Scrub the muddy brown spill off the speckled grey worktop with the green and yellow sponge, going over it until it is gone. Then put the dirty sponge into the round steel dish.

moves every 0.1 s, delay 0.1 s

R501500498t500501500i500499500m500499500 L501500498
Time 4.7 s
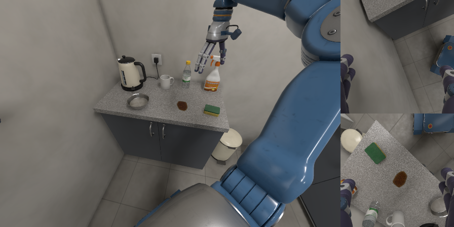C545 R543554374503600496418501443126t500425646i512574647m488574647e571513298 L386547303504591542579523444126t500575645i512426647m488426647e434502208

R503502498500504499500t500512500i500488500m500488500 L501499498
R504507499500511498500
R505513501500518497500t500506500i500499500m500499500
R506518503500524496500t500508502i500495501m500495501
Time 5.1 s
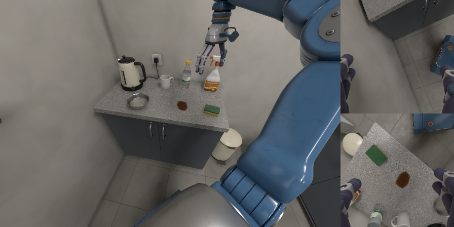C545 R544556375505600496412502452110t500436646i512563647m488563647e571513299 L386547303504591542580522444126t500575645i512426647m488426647e434502209

R507521504500527494500t500500499i500497499m500497499
R508522504500528494500t500500499i500497499m500497499
R508521504501528494500t500501500i500499500m500499500
R508522503502529493500t500519502i500487502m500487502
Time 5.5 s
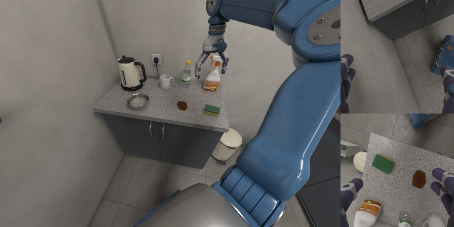C545 R546566378512599492401511495106t500438646i512561647m488561647e572516303 L386547303504591542580522444126t500575645i512426647m488426647e434502209

R508522503503529493500t500501500i500499500m500499500
R507521503503528493500t500507500i500493500m500493500
R507521503503528493500t500490498i500506499m500507499
R508522503504528493500
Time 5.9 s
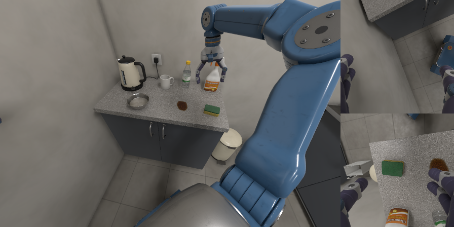C545 R549576380519598490409521536093t500445647i512555648m488555648e571519307 L386547303504591542580522444126t500575645i512426647m488426647e434502209

R508522504505528492500i500506499m500506499
R508521504505528492500
R508522503505528492500
R508522503506528492500
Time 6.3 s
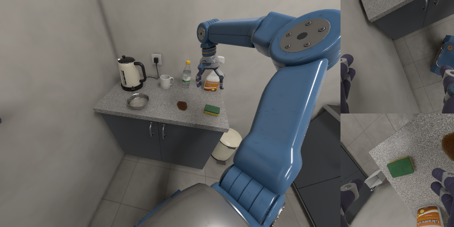C545 R552585383526596488435527571106t500438646i512561647m488561647e570522311 L386547303504591542580522444126t500575645i512426647m488426647e434502209

R508522503507528492500
R509522503507527492500
R509522503507527492500
R508522504508527491500
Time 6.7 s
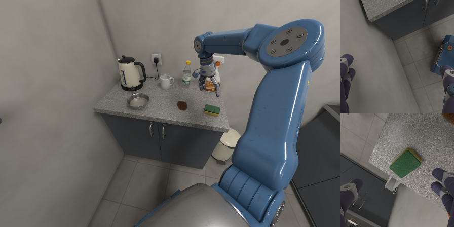C545 R555595386532594485472524593106t500438646i512561647m488561647e569526316 L386547303504591542580522444126t500575645i512426647m488426647e434502209

R508522503509526491500
R508522503509526491500
R509521503509526491500
R508521503510525491500
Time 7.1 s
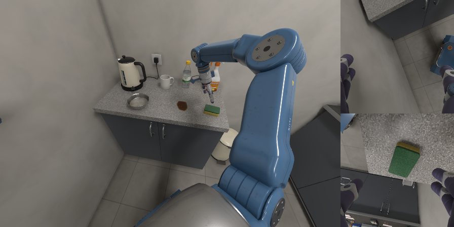C545 R557605388539591484512513598106t500438646i512561647m488561647e566530321 L386547303504591542580522444126t500575645i512426647m488426647e434502209

R507518502509521493500
R506513501507516494500
R505507499504510496500
hold
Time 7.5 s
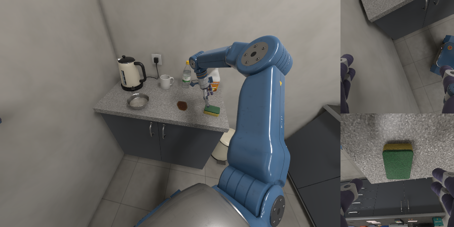C545 R559611390543589483535501594106t500438646i512561647m488561647e564533324 L386547303504591542580522444126t500575645i512426647m488426647e434502208

R503499497
hold
hold
hold
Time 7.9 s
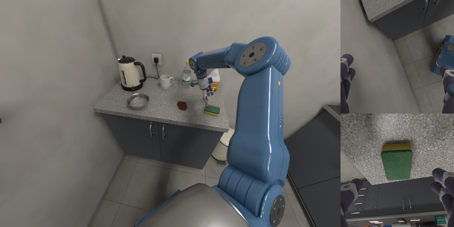C545 R559612390543589483536500593106t500438646i512561647m488561647e563533324 L386547303504591542580522444126t500575645i512426647m488426647e434502209

hold
R503498495
hold
hold
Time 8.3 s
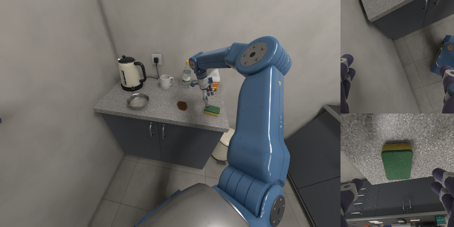C545 R559612390543589483536500593106t500438646i512561647m488561647e564533324 L386547303504591542580522444126t500575645i512426647m488426647e434502209

hold
R506506496t500509500i500493500m500493500
R510515495t500513500i500488500m500488500
R514524493i500489500m500489500
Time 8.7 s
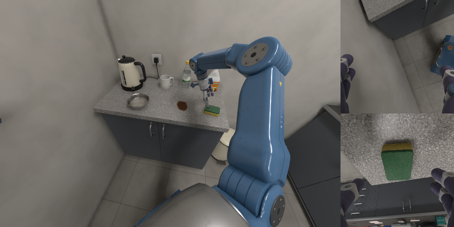C545 R560614389543589483536500593097t500443646i512557647m488557647e564533324 L386547303504591542580522444126t500575645i512426647m488426647e434502209

R516528492t500506501i500495501m500495501
R515526492t500496500i500497500m500497500
R514522493t500497500
R512515494t500501499
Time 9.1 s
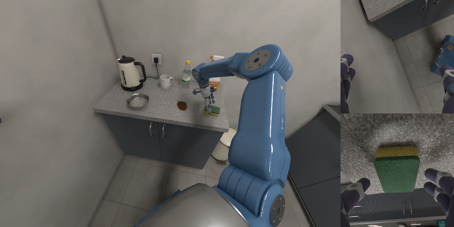C545 R566626388543589483536500593084t500447646i512548647m488549647e570539326 L386547303504591542580522444126t500575645i512426647m488426647e434502208

R509511494t500507500i500495500m500495500
R506505495t500520499i500485499m500485499
Rt500501500i500501500m500501500
hold
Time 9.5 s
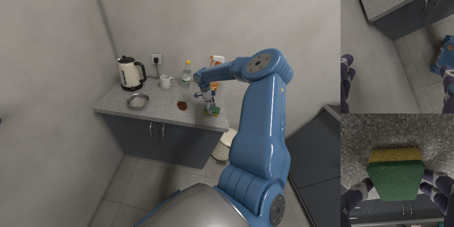C545 R567630387543589483536500593064t500459646i512540647m488540647e572540326 L386547303504591542580522444126t500575645i512426647m488426647e434502209

R503498496t500491500
hold
Rt500505500i500494500m500494500
R503499496t500513500i500488500m500488500
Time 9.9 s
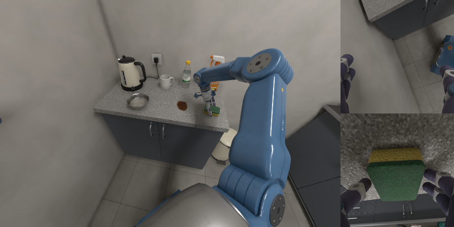C545 R567630387543589483536500593079t500451646i512547647m488548647e572540326 L386547303504591542580522444126t500575645i512426647m488426647e434502209

R503500496i500488500m500488500
Rt500511500i500488500m500488500
Rt500501500i500499500m500499500
Rt500504499i500497499m500497499
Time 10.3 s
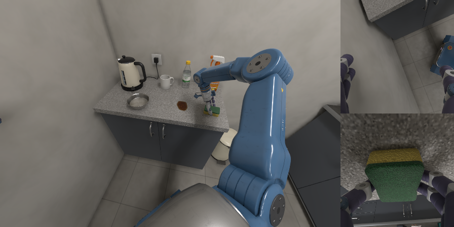C545 R567630387543589483536500593056t500462646i512536647m488535647e572540326 L386547303504591542580522444126t500575645i512426647m488426647e434502209

Rt500505499i500496499m500497499
hold
R502497497501500500500
R499489499501497500500
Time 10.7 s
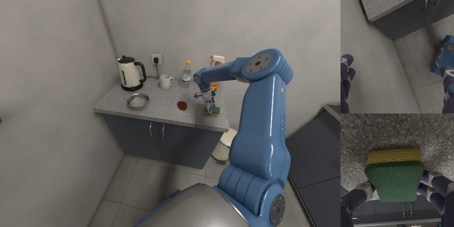C545 R567630387543589484536500593054t500464646i512535646m488535646e572540326 L386547303504591542580522444126t500575645i512426647m488426647e434502209

R496481501500493500500m500497500
R492481503500485500500
R490486504500477499500
R491490504500473499500m500497500
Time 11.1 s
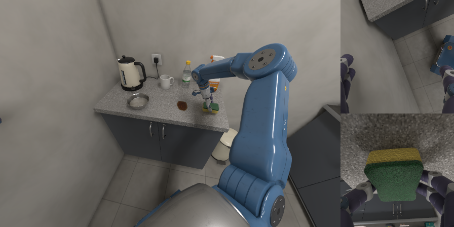C545 R563624390546589494515499599054t500464646i512535646m488534646e570536324 L386547303504591542580522444126t500575645i512426647m488426647e434502209

R492493504500472500500
R493495504500472500500
R493496503500472500500t500504500
R493497503500472500500
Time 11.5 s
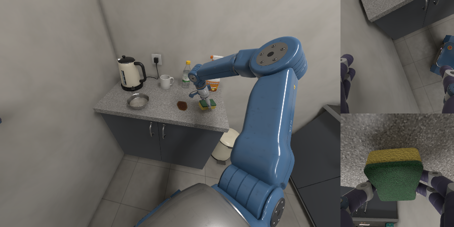C545 R559622393545589511477499597053t500464646i512535646m488534647e572533321 L386547303504591542580522444126t500575645i512426647m488426647e434502209

R494497503499472500500
R494498502499472500500t500504499i500496500
R495499502500471500500m500497500
R495499502500472500500t500504499
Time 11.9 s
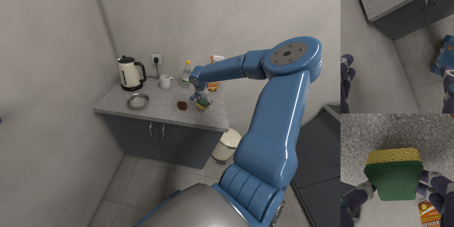C545 R554621396536589528438500579052t500465646i512534647m488534647e578532318 L386547303504591542580522444126t500575645i512426647m488426647e434502209

R496500502500472500500
R496501503500472500500
R496501503499472500500
R495502503499471500500
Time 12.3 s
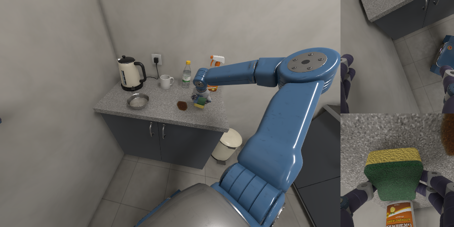C545 R549622399519589542409500541052t500465645i512534647m488534647e590539315 L386547303504591542580522444126t500575645i512426647m488426647e434502209

R495502503500471500500
R496504503500472500500
R496505503500472500500
R495508504500473500500
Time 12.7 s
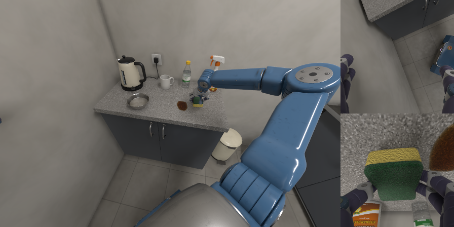C545 R545624403503589546400500505052t500465645i512534647m488534647e596545314 L386547303504591542580522444126t500575645i512426647m488426647e434502209

R494510503500476500500
R496514501500485500500
R499515499500494500500
R502510496
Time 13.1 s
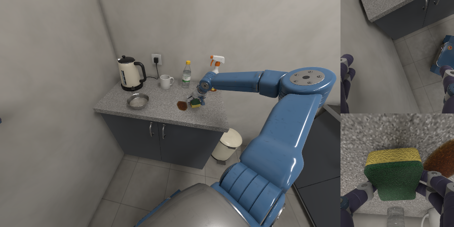C545 R540630406489589545403500476052t500465645i512534647m488534647e595548316 L386547303504591542580522444126t500575645i512426647m488426647e434502209

hold
hold
hold
R495500492
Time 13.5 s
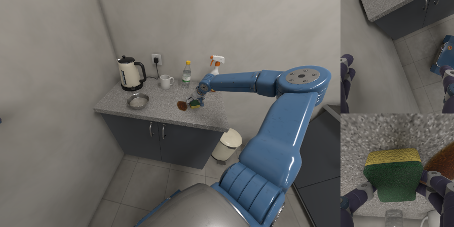C545 R540631406489589545403500476051t500465645i512533647m488533647e595548317 L386547303504591542580522444126t500575645i512426647m488426647e434502209

R485500490
R480500488
R478500488m500497499
R478500489t500504499
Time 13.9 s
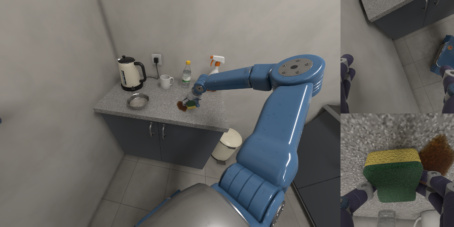C545 R533631404489589545403500476051t500465645i512533647m488533647e588542318 L386547303504591542580522444126t500575645i512426647m488426647e434502209

R478500489
R478500489
R478500489t500504500
R477500489
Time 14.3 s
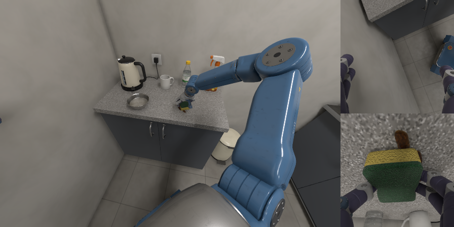C545 R520631401490589545403500476051t500465645i512533647m488533646e571532320 L386547303504591542580523444126t500575645i512426647m488426647e434502209

R478500489
R484500484
R492500479
R508500477
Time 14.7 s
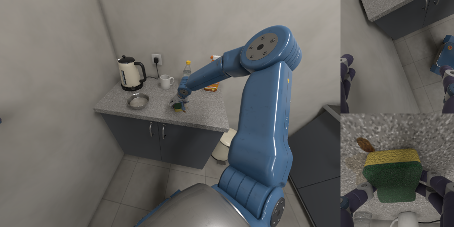C545 R511631396489589545403500476051t500465646i512533647m488533646e562527319 L386547303504591542580522444126t500575645i512426647m488426647e434502209

R523500480
R536500490
R543500501
R545500507
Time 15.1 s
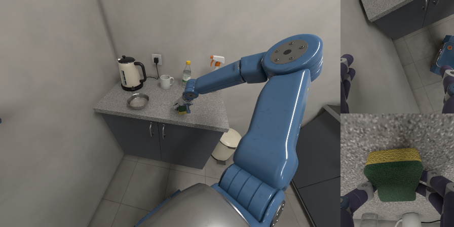C545 R520631392488589545403500476051t500465646i512533647m488533646e577531317 L386547303504591542580522444126t500575645i512426647m488426647e434502209

R541500510499500499500m500497500
R527500518
R511500527
R497499531
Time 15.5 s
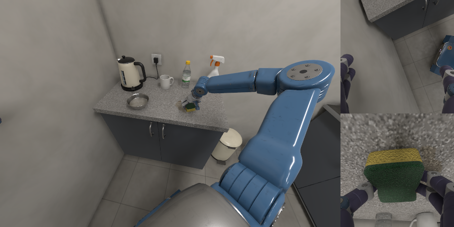C545 R532631402488589544403499476051t500465646i512533647m488533646e588542318 L386547303504591542579523444126t500575645i512426647m488426647e434502209

R488499529
R478499515
R470499499
R465499489
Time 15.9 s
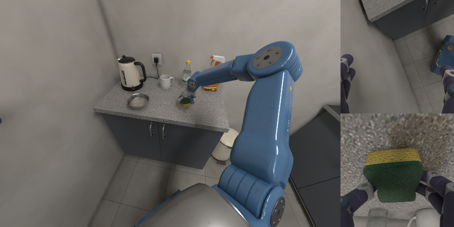C545 R524631411489589544403500476051t500465646i512533647m488533646e572535323 L386547303504591542580522444126t500575645i512426647m488426647e434502208

R464499487
R471500496
R481500509
R491499523
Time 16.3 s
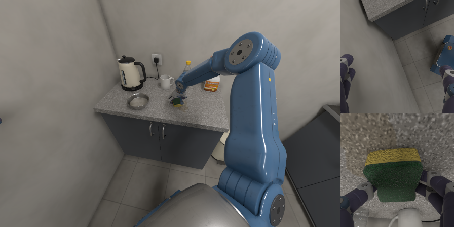C545 R510631410490589544403501476051t500465646i512533647m488533646e555530324 L386547303504591542580522444126t500575645i512426647m488426647e435502209

R499499532501500501500
R503499532
R503499527
R502498514
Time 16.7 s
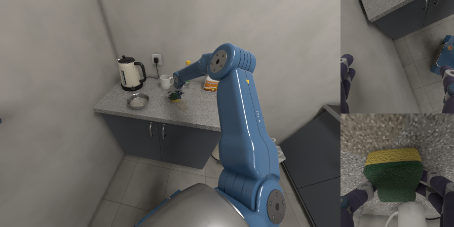C545 R507631425489589544403500476051t500465646i512533647m488533646e544538330 L386547303504591542580523444126t500575645i512426647m488426647e434502208

hold
hold
R504499496
R503498497
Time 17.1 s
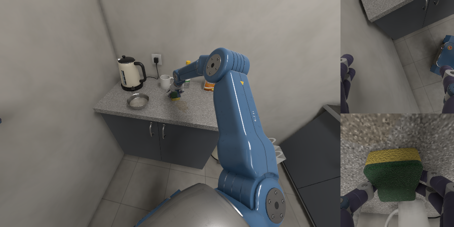C545 R507631427488589545403500475051t500465646i512533647m488533646e543539331 L386547303504591542580522444126t500575645i512426647m488426647e434502209

R500490496
R494481493
R482476488
R471475483
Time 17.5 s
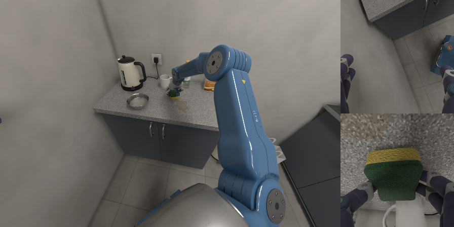C545 R504626425488589545403500475051t500465646i512533647m488533646e543537329 L386547303504591542580522444126t500575645i512426647m488426647e434502208

R463479480t500504499
R460483480
R458486480
R458489480
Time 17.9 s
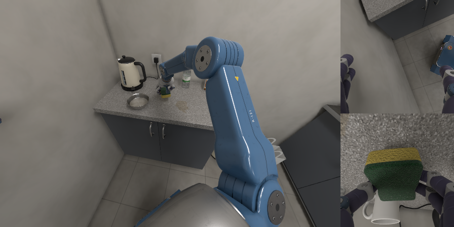C545 R485617417489589545403500476050t500465645i512533647m488533646e529530322 L386547303504591542580522444126t500575645i512426647m488426647e434502209

R458491479
R456492478
R456494478
R457495479
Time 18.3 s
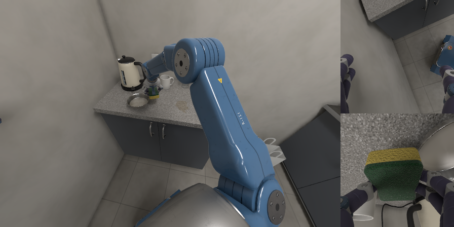C545 R468614410489589545403500476050t500466645i512533647m488533646e518529317 L386547303504591542580522444126t500575645i512426647m488426647e434502209

R458496480
R461498480
R470500484
R480501489
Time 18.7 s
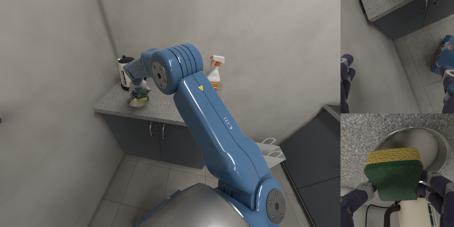C545 R449613402489589545403501476050t500466645i512533647m488533646e504533310 L386547303504591542580522444126t500575645i512426647m488426647e434502209

R491501493
hold
R502498498
hold
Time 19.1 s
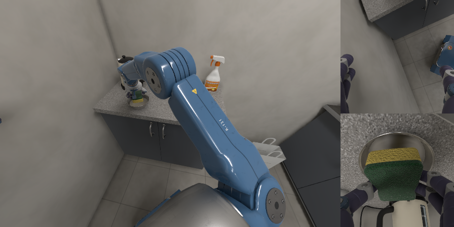C545 R446614400489589545403500476050t500466645i512533647m488533646e502534310 L386547303504591542580522444126t500575645i512426647m488426647e434502208

hold
hold
hold
R502498499
